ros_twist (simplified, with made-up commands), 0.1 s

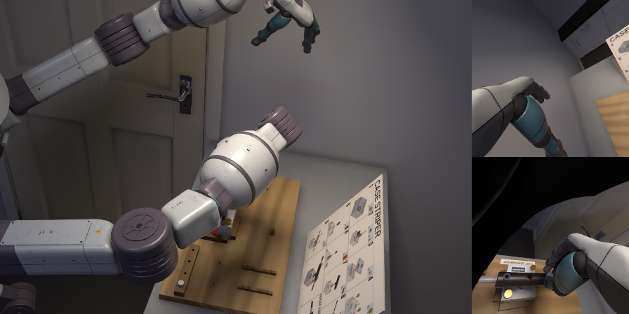R 788 23 163, -2 2 -100, -66 75 2, 6, tips 21 44 153, 33 70 154, 9 70 154. L 940 195 477, -16 34 -93, -99 -4 16, 119, tips 21 14 152, 30 -130 154, 6 -130 154. Base. Camera 548 -1090 1157, 17 76 -63, 98 -17 6

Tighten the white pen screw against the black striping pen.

right_twist: {linear: {x: 0.000, y: 0.000, z: 0.000}, angular: {x: -0.01, y: 0.02, z: -1.90}}
right_gripper: {position: 0.000}
right_thumb: {thumb_x: 0.000, thumb_y: 0.000, thumb_z: 0.000}
right_index: {index_x: -0.004, index_y: -0.012, index_z: -0.001}
right_middle: {middle_x: 0.000, middle_y: 0.000, middle_z: 0.000}
left_twist: {linear: {x: 0.000, y: 0.000, z: 0.000}, angular: {x: 0.00, y: 0.00, z: 0.00}}
left_gripper: {position: 0.119}
left_thumb: {thumb_x: 0.000, thumb_y: 0.000, thumb_z: 0.000}
left_index: {index_x: 0.000, index_y: 0.000, index_z: 0.000}
left_middle: {middle_x: 0.000, middle_y: 0.000, middle_z: 0.000}
cmd_vel: {linear: {x: 0.000, y: 0.000}, angular: {z: 0.00}}
